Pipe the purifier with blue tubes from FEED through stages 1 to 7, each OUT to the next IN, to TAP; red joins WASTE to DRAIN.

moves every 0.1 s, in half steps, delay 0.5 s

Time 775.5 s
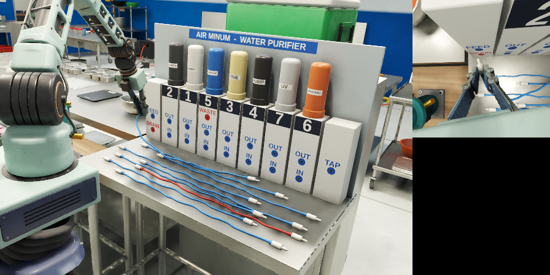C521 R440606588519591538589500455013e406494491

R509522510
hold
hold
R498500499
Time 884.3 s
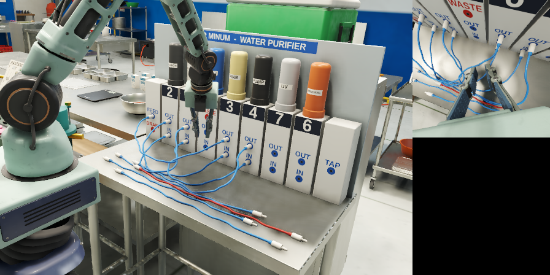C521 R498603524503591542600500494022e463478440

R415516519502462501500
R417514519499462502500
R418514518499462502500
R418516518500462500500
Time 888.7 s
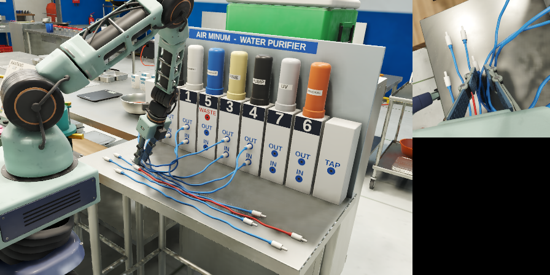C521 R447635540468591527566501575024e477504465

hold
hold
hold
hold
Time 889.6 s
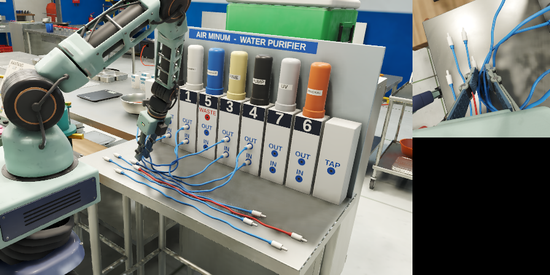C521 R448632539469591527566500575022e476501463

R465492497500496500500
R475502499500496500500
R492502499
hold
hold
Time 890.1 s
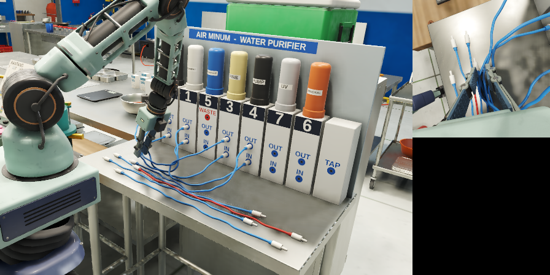C521 R447627539468591527565500576022e475498462

hold
hold
hold
hold
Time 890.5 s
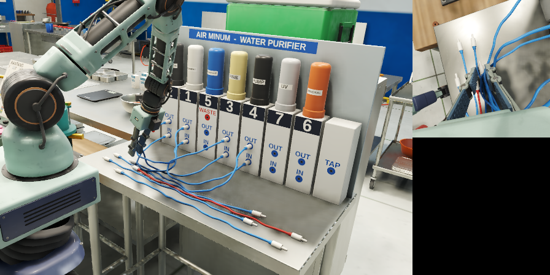C521 R442627539468591527563500577022e473497463

R486488514500502500484
R474480528500504500500
R470490540500504500500
R475508542500504500500
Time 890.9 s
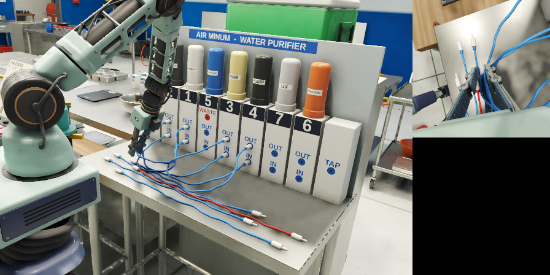C521 R442627539468591527563500577022e474497463

R484528530
R490540515
R496540505
R499532502
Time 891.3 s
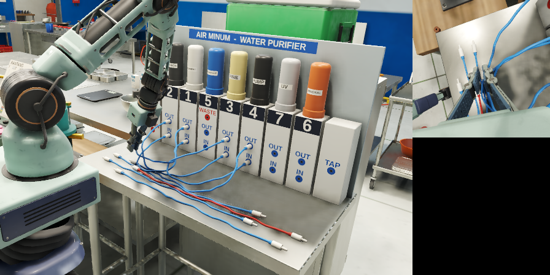C521 R439625543468591527565500576003e471496464

R500528500
R500524500
R500514500
R499504497500502500521
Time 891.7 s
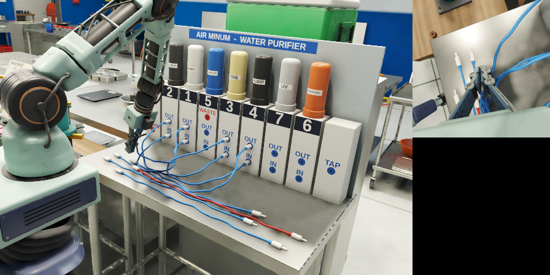C521 R435631548468591527566500575002e469500472

R493500491
R489500485
R491500490
R496500494
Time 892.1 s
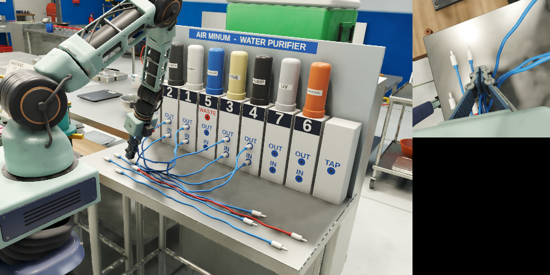C521 R435637548468591528566500575002e470504475

R511500489
R522500481
R528500477
R527500474
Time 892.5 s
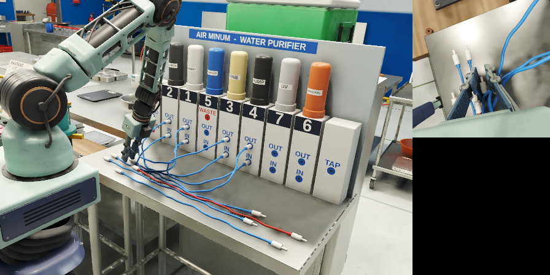C521 R434637547469591528566500575020e470504474

R527500474
R526500478
R517502485
hold
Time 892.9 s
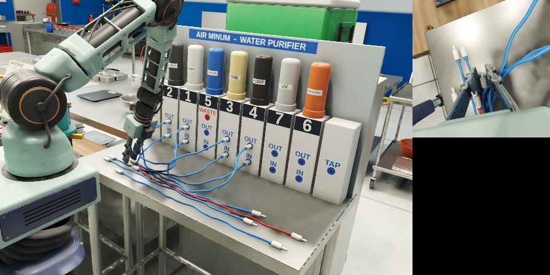C521 R437637544469591528566500575023e471503472

hold
hold
R500500500500500500477
hold
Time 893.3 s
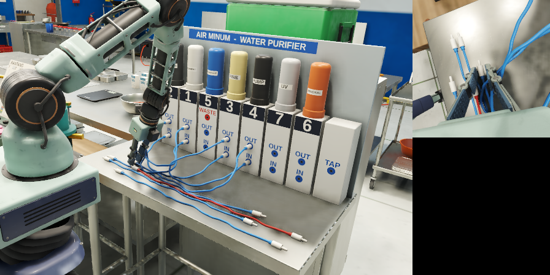C521 R442637539469591528566500575023e475503467

hold
hold
hold
hold
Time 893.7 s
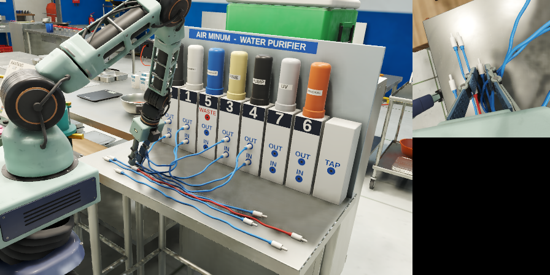C521 R442637538469591528566500575023e476503466

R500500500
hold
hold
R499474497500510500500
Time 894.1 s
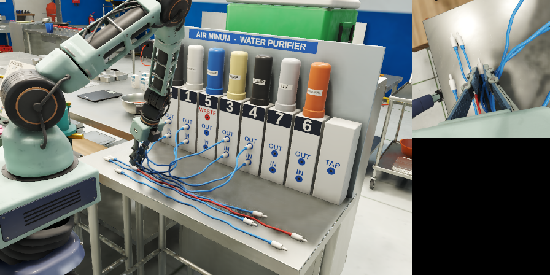C521 R442637538469591528566500575014e476503466

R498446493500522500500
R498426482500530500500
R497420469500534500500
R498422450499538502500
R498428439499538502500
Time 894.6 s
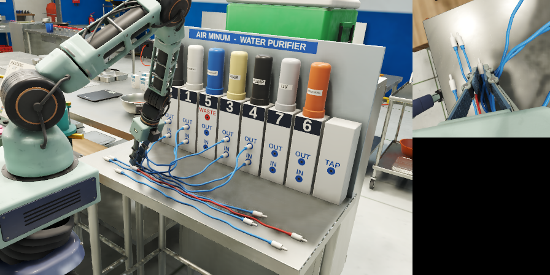C521 R442637538469591528567500574013e476503466

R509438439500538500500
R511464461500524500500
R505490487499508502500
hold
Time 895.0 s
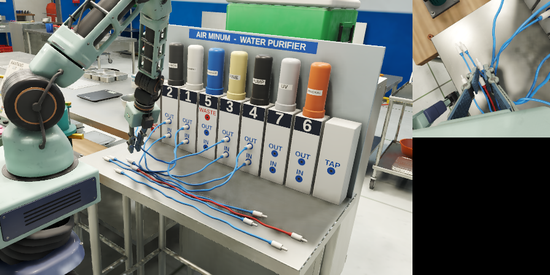C521 R442620533477591535582499557011e467488458

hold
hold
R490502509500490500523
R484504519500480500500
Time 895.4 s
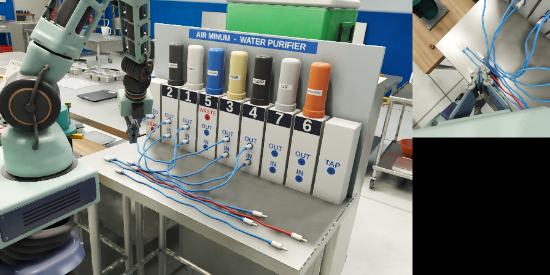C521 R443610523485590540593499537000e455475444

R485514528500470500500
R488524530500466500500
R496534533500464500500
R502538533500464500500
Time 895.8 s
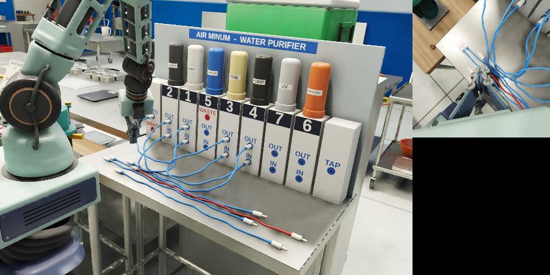C521 R443610523484591539592500538000e456475444

R505540530500464500500
R504540523500468500500
R502542516500480500500
R501540509
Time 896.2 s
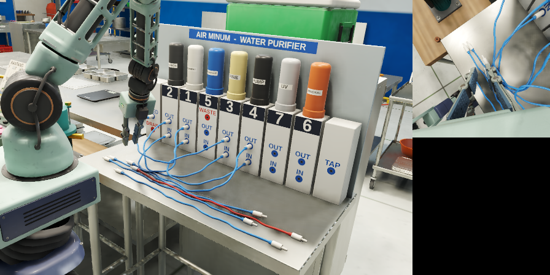C521 R440614529475591535582500558023e462480449

R500526504
R502508501501500498500
hold
hold
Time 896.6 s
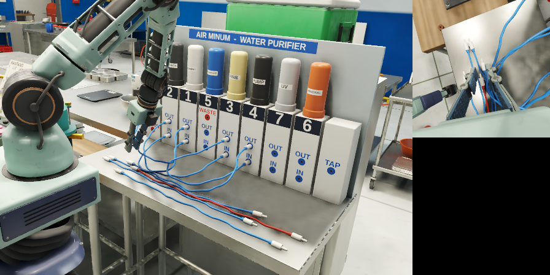C521 R441623535467591527565501576023e472492457

hold
hold
R487510510502500501500
R477520521
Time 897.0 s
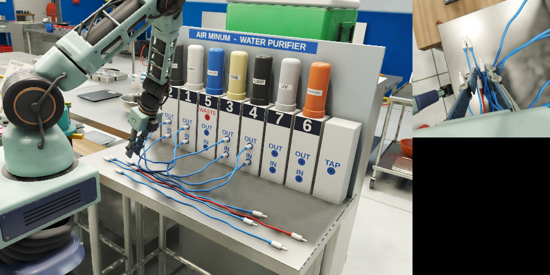C521 R441627536467591527563500577023e474497461

R471524525501500503500
R472522523
R478522519
R483522515
R488522508502500501500
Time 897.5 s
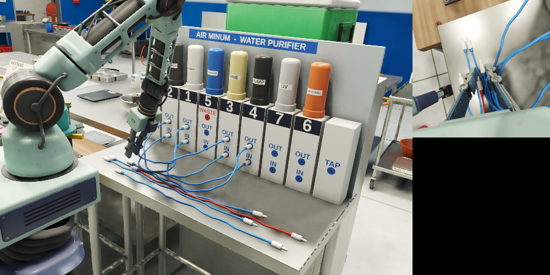C521 R439629537467590527563500577023e474497462

R493520506
R497512503
R499510502
R507510494
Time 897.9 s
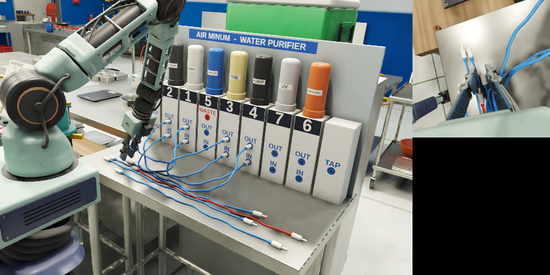C521 R434633542466590527563500577023e473501469

R516508487
R525510480
R528510477
R527510476
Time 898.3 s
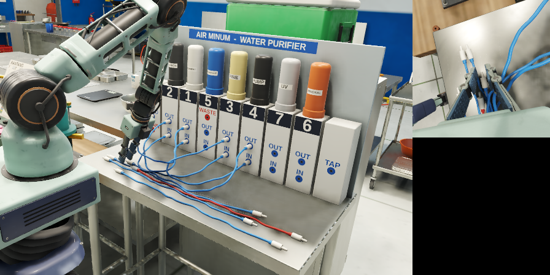C521 R433636543466590528563500577023e473504471

R524510477
R519508484
hold
hold
